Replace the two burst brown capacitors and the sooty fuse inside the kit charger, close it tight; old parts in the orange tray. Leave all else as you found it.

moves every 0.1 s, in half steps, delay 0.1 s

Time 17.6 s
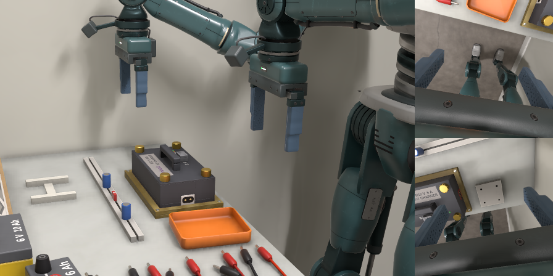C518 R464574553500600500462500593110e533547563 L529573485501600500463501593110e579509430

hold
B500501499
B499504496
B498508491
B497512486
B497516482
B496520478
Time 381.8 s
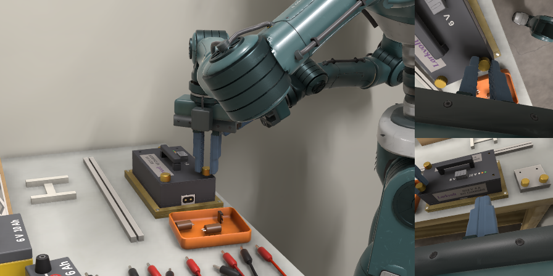C518 R510588543419547466461500592000e612563611 L502594502500600500595500469016e513535428

hold
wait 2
L500498500500546500500
L500498500500592500500
L500498500500612500500
L501498498499612502500
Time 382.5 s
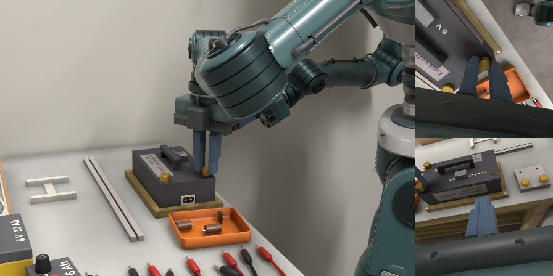C518 R510587543418547466461500592000e612563611 L502594502500600500574500433016e511533428

L501498498499612502500
L501498498500612500500
L501498498500612500500
L501498498500612503500e484474500
L501498498502612501500
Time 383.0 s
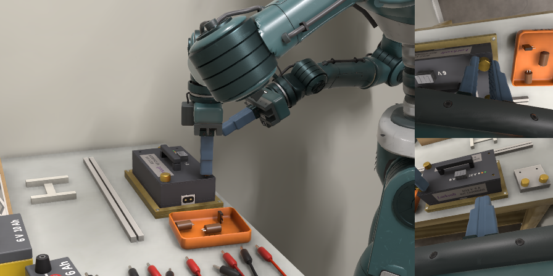C518 R510588543419547466461500592000e612563611 L502594502500600500482500402016e507528429

L503498497500612500500
L503498497499612502500
L503498497499612502500
L501498496499614502500
L501498496499612502500
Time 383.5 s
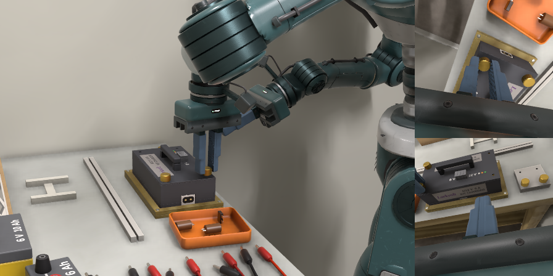C518 R510588543419547466461500592000e612563611 L502594503500600500407500464016e505523429

L501498496499612502500
L501498496499612502500
L501498496499614502500
L501498496499612502500e488478505
L500498497499612502500
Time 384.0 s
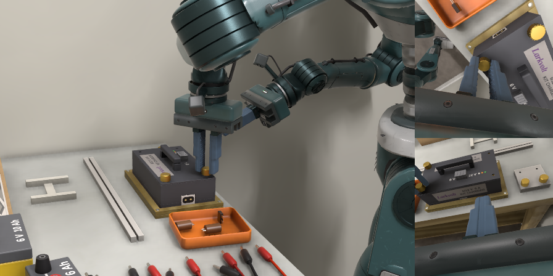C518 R510588543418547466461500592000e612563611 L502594502501600500421500561016e502519430

L500498497500612503500
L500498497500612503500
L500498497500612503500
L500498497500612503500
L500498497499614502500
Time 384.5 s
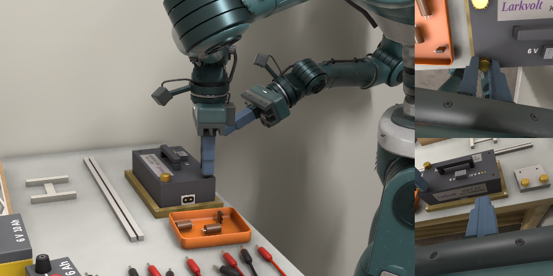C518 R510587543418547466461500592000e612563611 L502594502500600500511500599016e500515431

L500498497499612502500e489476507
L500498497500614500500
L500498497499612502500
L501498498499606502510
L501498498500566500500
